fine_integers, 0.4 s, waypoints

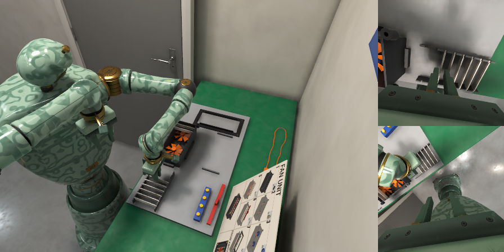R 312 30 293, 0 1 -100, -4 -100 -1, 40. L 415 143 57, 0 0 -100, 32 -95 0, 13. Camera 887 -198 918, -46 53 -71, 76 65 -1
31221,2972,29270,-31326,685,-67,3985,41469,14330,5735,30972,5117,-14,1339

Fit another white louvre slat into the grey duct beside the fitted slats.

31202,2987,29272,-31327,686,-64,3985,41489,14387,3803,30969,5114,-4,1339
